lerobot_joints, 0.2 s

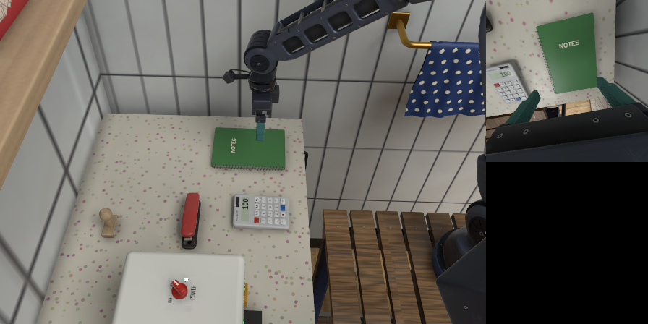R joints -25 25 42 111 -21 51 -13, 465 462 140, 0 0 -100, 100 2 0, 110. Camera -451 480 1042, 65 2 -76, 4 -100 1
{"j1.pos": -25.2, "j2.pos": 25.3, "j3.pos": 41.8, "j4.pos": 111.5, "j5.pos": -21.5, "j6.pos": 50.9, "j7.pos": -13.1, "grip.pos": 100}

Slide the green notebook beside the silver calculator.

{"done": true}
